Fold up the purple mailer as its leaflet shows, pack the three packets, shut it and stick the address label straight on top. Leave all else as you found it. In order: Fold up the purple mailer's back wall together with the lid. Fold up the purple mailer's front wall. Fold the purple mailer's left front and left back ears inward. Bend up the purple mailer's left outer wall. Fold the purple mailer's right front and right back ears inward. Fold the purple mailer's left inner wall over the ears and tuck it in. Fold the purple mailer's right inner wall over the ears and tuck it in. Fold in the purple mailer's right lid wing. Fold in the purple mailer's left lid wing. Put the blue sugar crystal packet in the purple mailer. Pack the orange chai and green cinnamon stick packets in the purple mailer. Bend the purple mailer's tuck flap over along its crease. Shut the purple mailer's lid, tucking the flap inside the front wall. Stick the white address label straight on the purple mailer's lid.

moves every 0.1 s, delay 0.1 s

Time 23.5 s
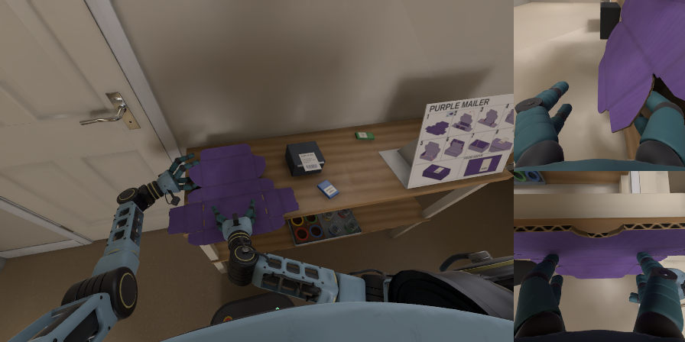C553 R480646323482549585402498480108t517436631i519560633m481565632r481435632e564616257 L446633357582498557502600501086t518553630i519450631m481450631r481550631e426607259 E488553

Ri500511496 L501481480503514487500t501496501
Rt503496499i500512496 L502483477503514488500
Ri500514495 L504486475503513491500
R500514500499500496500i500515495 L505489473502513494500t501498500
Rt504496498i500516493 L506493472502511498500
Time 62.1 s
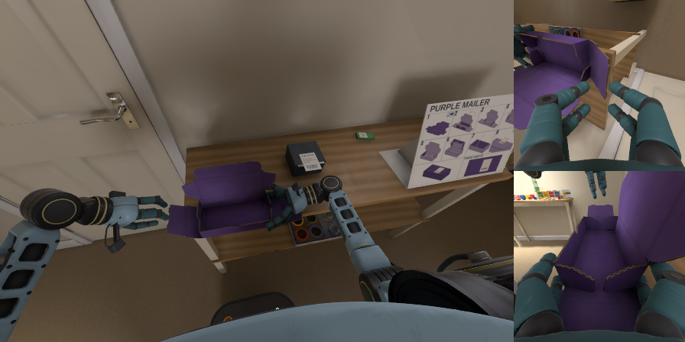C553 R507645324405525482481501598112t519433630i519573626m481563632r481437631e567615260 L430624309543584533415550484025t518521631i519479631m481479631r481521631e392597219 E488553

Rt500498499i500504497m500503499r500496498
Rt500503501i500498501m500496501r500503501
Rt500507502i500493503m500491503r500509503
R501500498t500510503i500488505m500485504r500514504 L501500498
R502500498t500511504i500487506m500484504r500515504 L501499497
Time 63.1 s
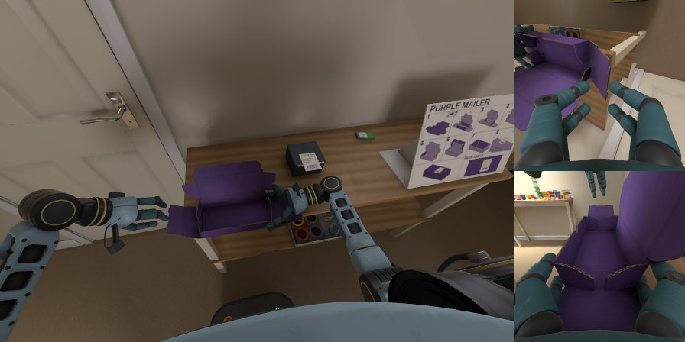C553 R507646324405525482481501598112t519433630i519574625m481563631r481437631e567615260 L430624309543584533415550484025t518521631i519479631m481479631r481521631e392596218 E488553

Ri500504498m500502499r500496499
Rt500501500i500499500m500498500r500501500
Rt500507503i500493503m500491503r500508503
Rt500513505i500485507m500482505r500518505
Rt500520506i500475509m500470505r500529505
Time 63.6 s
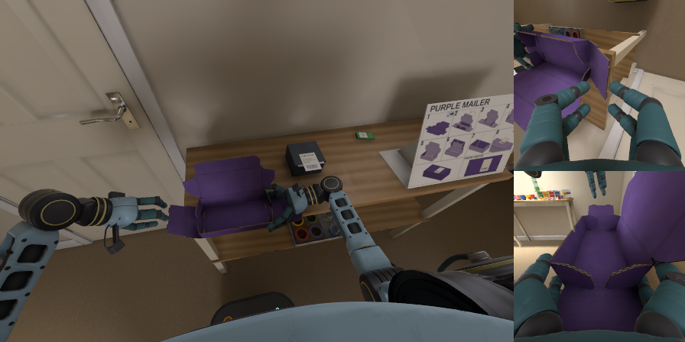C553 R507646324405525482481501598112t519431629i519575625m481563631r481437631e567615260 L430624309543584533415550484025t518521631i519479631m481479631r481521631e392596218 E488553

Rt500520504i500474507m500466504r500532504
Rt500510502i500486504m500473504r500524504 L500500499
Rt500499500i500506498m500484503r500512502
Rt499494499i500513495m500491502r500505501
Rt499492498i500516494m500495501r500501500
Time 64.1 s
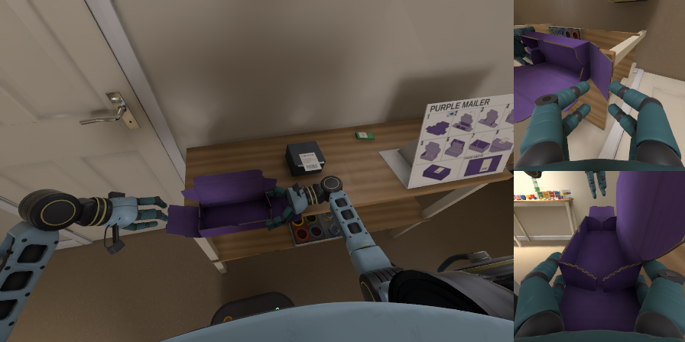C553 R507645324405524482481500598102t519442632i519561630m481560632r481441633e567615260 L430624309543584533415550484025t518521631i519479631m481479631r481521631e392596218 E488553

Rt500491497i500510496m500499500r500497499
Rt500493497i500507497m500501500r500496499
Rt501500500i500499501m500495502r500503501
Rt500509503i500490504m500486504r500513504
Rt500518505i500478508m500473505r500527505
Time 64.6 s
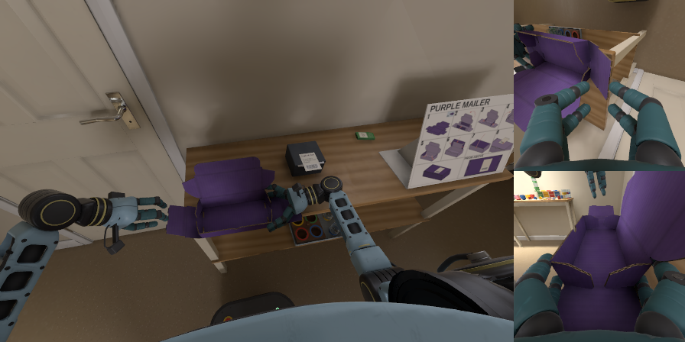C553 R507646324405525482481501598112t519431629i519574625m481563632r481436631e567615260 L430624309543584533415550484025t518521631i519479631m481479631r481521631e392596218 E488553

Rt500522505i500471508m500464504r500535504
Rt500514503i500482505m500468504r500530504
Rt500504501i500498500m500477503r500519503
Rt500500501i500505498m500483503r500512502
Rt500495499i500513495m500491502r500505501 L495507500500500495500
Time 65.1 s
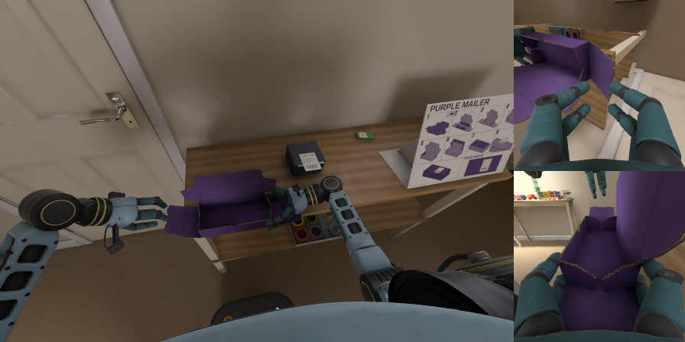C553 R507645324405524482481500598103t519442632i519560631m481560633r481441633e567615260 L430624309543584533415550484025t518521631i519479631m481479631r481521631e392596218 E488553

Rt500493498i500515494m500495501r500501500 L486518500501501487500
Rt500492497i500510496m500499500r500497499 L478528500502502480500
Rt500493497i500507497m500502499r500496499 L474533499503503477500
Rt500498499i500502499m500499500r499500500 L476535499503503478500
Rt500506502i500493503m500490503r500510503 L482537500502502483500
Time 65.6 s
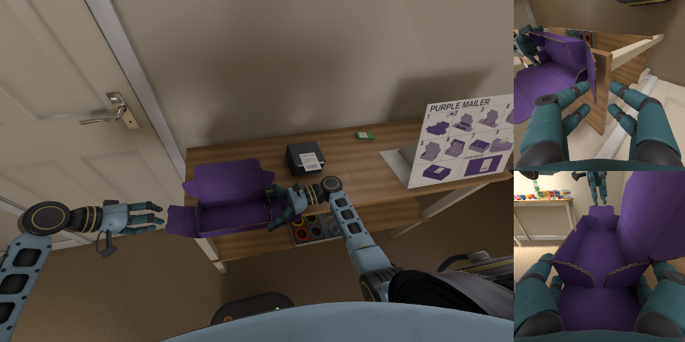C553 R507646324405525482481501598112t519431629i519575625m481563631r481436631e567615260 L424632309561572532427567487026t518521631i519479631m481479631r481521631e394598215 E488553

Rt500515505i500482507m500478505r500522505 L494532501502501488500
Rt500524505i500469508m500464504r500535504 L507523501
Rt500517504i500479506m500469504r500529504 L518511502500500497500
Rt500503501i500498501m500481504r500516503 L525500504500500498500
Rt500496499i500510496m500488502r500507501 L529493505
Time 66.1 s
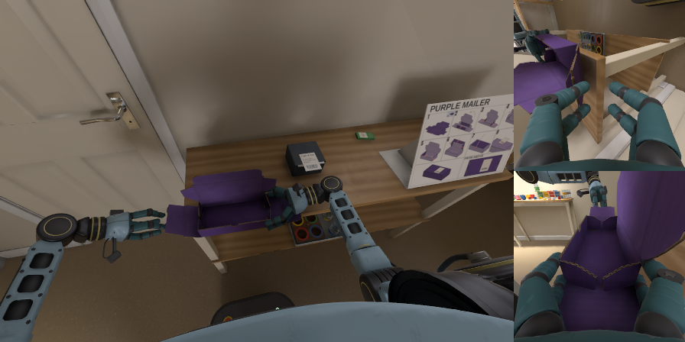C553 R507646324405525482481500598101t519443632i519560631m481560633r481441633e567615260 L424642310571562533438577490026t518521631i519479631m481479631r481521631e399602217 E488553

Rt500493498i500515494m500494501r500502500 L531489505501500498500
Rt500492497i500510496m500497501r500498499 L531487505501500497500
Rt500492498i500508497m500501500r500496499 L531487505501500496500
Rt500495498i500506497m500503499r500496498 L531489504501500496500
Rt500502501i500499500m500496501r500504501 L531491504501500496500
